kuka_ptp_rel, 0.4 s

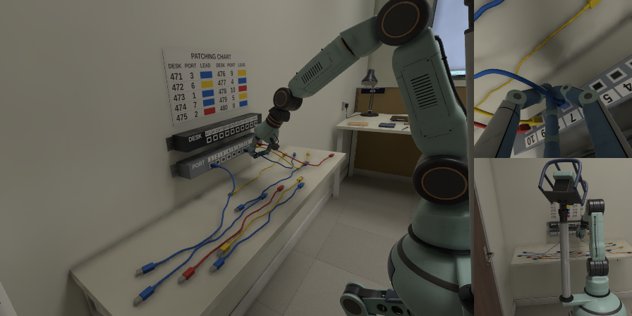R joints 4 3 113 16 20 -40, 534 -20 113, 56 4 -83, 76 37 53, 0, tips 0 -10 148, 4 1 142, -8 2 147. Torso joints 125. Base. Camera 43 728 413, 57 -75 -33, -80 -59 -6

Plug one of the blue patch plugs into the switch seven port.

PTP_REL {A1 0.00, A2 -0.22, A3 -0.25, A4 -0.35, A5 0.44, A6 0.37}
SET_middle({middle_x 4.0, middle_y 5.1, middle_z -0.5})
